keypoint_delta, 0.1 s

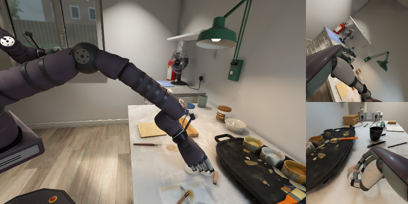R 237 421 432, 61 78 15, 24 0 -97, 0, tips 17 29 122, 17 52 123, 7 36 72, -9 34 62, -23 34 56. L -384 28 744, 96 -3 -28, -28 0 -96, 82, tips 15 25 137, 15 -109 141, 7 -35 80, -9 -32 70, -23 -31 63. Camera 458, 2 35 94, 100 -4 0

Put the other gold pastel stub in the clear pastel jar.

R509513500501499499501499499t500502499i501497499m500500500r500500500l500500499 L500500500499500496501500504t500500500i501500500m500500500r500500500l501500501
